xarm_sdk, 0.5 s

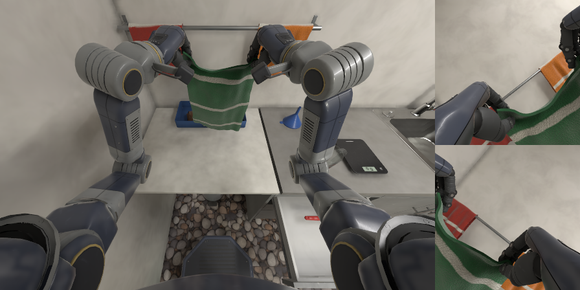R 551 -100 767, 68 21 -71, 67 21 71, 0, tips 14 39 124, 23 51 126, 5 51 125, -12 47 122, -28 49 109. L 552 84 765, 68 -21 -71, -68 21 -71, 0, tips 16 -42 122, 16 -56 126, 4 -53 124, -12 -49 122, -28 -51 109. Base. Head 0 52. Camera 110 0 943, 61 0 -79, 0 -100 0
right.set_servo_cartesian([550.6, -100.4, 766.6, 134.9, 0.0, 107.1])
right.set_gripper_position(0)
right.move_thumb(14.2, 38.9, 124.1)
right.move_index(22.9, 51.2, 125.9)
right.move_middle(5.1, 50.9, 125.3)
right.move_ring(-12.4, 47.0, 121.9)
right.move_little(-27.7, 49.0, 109.5)
left.set_servo_cartesian([551.8, 83.7, 765.0, -135.0, -0.1, -107.0])
left.set_gripper_position(0)
left.move_thumb(16.0, -42.3, 122.3)
left.move_index(16.3, -56.4, 125.5)
left.move_middle(3.8, -53.4, 123.6)
left.move_ring(-12.4, -49.4, 122.1)
left.move_little(-27.7, -51.3, 108.9)
base.move(0.0, 0.0, 0.0)
head.move(0.0, 51.9)

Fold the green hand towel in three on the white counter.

right.set_servo_cartesian([548.9, -100.4, 767.3, 134.9, 0.0, 107.1])
right.move_thumb(19.4, 69.7, 109.2)
right.move_index(18.8, 32.6, 117.0)
right.move_middle(5.1, 42.1, 120.7)
right.move_ring(-12.4, 47.4, 121.6)
right.move_little(-27.6, 49.0, 109.5)
left.set_servo_cartesian([550.3, 83.8, 766.1, -135.0, -0.1, -107.0])
left.move_thumb(18.8, -66.3, 110.2)
left.move_index(19.4, -37.8, 118.1)
left.move_middle(4.2, -48.4, 121.3)
left.move_ring(-12.4, -50.1, 122.0)
left.move_little(-27.6, -51.3, 108.9)
base.move(0.1, 0.0, 0.0)
